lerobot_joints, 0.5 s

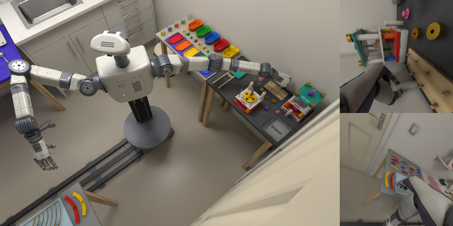R joints 41 123 -41 119 109 -46 8, 390 -487 230, 0 0 -100, 100 0 0, 96, tips 15 -12 123, 21 106 124, 4 106 125, -13 107 122, -28 104 102. L joints 0 72 25 33 55 -26 -59, 293 1007 67, -21 77 -61, -96 -29 -3, 5, tips 15 -31 124, 16 -58 126, 6 -44 67, -9 -40 59, -21 -39 54. Torso joints 616. Base. Camera 891 60 1276, -46 9 -88, 30 95 -6
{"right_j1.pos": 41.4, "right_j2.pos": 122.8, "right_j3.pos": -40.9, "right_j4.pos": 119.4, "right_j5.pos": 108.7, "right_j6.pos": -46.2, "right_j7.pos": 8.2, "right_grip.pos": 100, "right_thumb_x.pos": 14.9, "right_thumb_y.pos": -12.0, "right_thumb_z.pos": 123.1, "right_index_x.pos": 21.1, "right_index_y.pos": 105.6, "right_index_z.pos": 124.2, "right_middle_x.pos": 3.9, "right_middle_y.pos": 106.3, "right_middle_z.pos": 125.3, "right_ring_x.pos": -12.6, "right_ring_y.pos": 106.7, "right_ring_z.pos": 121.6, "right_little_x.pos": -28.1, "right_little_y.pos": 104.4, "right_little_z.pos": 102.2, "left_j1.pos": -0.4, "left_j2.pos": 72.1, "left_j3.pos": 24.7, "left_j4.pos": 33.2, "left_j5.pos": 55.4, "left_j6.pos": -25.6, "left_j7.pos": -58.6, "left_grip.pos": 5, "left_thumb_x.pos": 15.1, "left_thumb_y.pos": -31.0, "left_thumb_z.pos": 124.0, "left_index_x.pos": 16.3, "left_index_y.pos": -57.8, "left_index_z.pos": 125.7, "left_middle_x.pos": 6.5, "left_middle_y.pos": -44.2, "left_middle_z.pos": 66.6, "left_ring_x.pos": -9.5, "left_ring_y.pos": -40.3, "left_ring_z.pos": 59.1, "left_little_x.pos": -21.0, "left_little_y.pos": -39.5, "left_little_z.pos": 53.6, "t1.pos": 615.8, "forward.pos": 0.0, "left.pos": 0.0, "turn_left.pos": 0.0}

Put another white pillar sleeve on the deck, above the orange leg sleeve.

{"right_j1.pos": 41.4, "right_j2.pos": 122.8, "right_j3.pos": -40.9, "right_j4.pos": 119.4, "right_j5.pos": 108.7, "right_j6.pos": -46.2, "right_j7.pos": 8.2, "right_grip.pos": 100, "right_thumb_x.pos": 14.9, "right_thumb_y.pos": -12.0, "right_thumb_z.pos": 123.1, "right_index_x.pos": 21.1, "right_index_y.pos": 105.6, "right_index_z.pos": 124.3, "right_middle_x.pos": 3.9, "right_middle_y.pos": 106.3, "right_middle_z.pos": 125.3, "right_ring_x.pos": -12.6, "right_ring_y.pos": 106.7, "right_ring_z.pos": 121.6, "right_little_x.pos": -28.2, "right_little_y.pos": 104.3, "right_little_z.pos": 102.2, "left_j1.pos": -6.9, "left_j2.pos": 72.5, "left_j3.pos": 29.7, "left_j4.pos": 37.8, "left_j5.pos": 52.5, "left_j6.pos": -27.6, "left_j7.pos": -53.4, "left_grip.pos": 0, "left_thumb_x.pos": 15.9, "left_thumb_y.pos": -41.4, "left_thumb_z.pos": 121.1, "left_index_x.pos": 17.8, "left_index_y.pos": -47.0, "left_index_z.pos": 122.2, "left_middle_x.pos": 6.5, "left_middle_y.pos": -45.2, "left_middle_z.pos": 62.2, "left_ring_x.pos": -10.4, "left_ring_y.pos": -41.3, "left_ring_z.pos": 57.1, "left_little_x.pos": -21.0, "left_little_y.pos": -40.5, "left_little_z.pos": 51.6, "t1.pos": 615.8, "forward.pos": 0.0, "left.pos": 0.0, "turn_left.pos": 0.0}
